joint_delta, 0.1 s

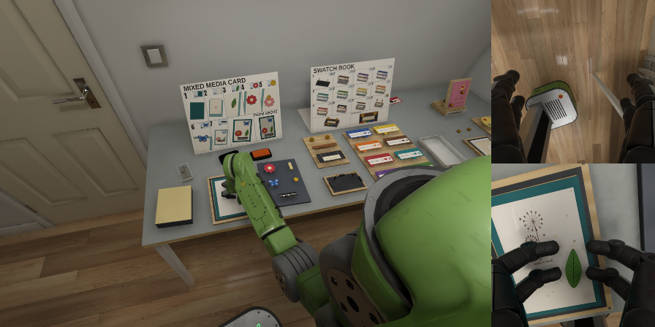R joints 1 -14 49 66 140 106 -99, 526 -227 823, 22 -10 -97, -44 -90 0, 29, tips 18 -22 130, 18 22 130, -18 23 130, -18 -22 130. L joints 49 -20 87 49 125 145 -128, 364 511 986, 8 3 -100, 93 -37 6, 126, tips 18 74 147, 18 -74 147, -18 -74 147, -18 74 147. Torso joints 742. Base. Head -27 51. Camera 101 -34 1583, 56 -29 -78, -45 -89 0

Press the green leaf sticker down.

R488506504496492512504501t500500500i500501500m500500500r500500500 B500500500
